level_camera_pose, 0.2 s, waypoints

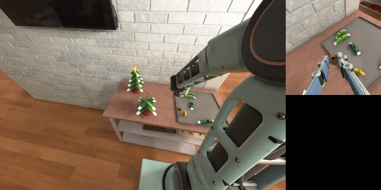R 268 457 497, 40 70 59, 83 -1 -56, 24. Base. Camera 687, 0 71 71, 100 0 0
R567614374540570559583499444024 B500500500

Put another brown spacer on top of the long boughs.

R555611373541571558582499443000
